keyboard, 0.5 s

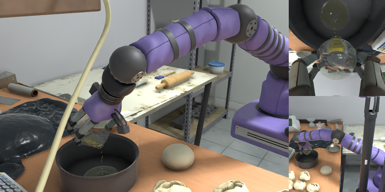R -140 347 675, -43 81 41, -69 0 -72, 62, tips 19 -40 146, 18 38 146, -18 38 146, -18 -39 146. Camera 468, 0 35 94, 100 -1 0

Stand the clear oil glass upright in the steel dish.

> a5 r6 w5 k10 l11 x15
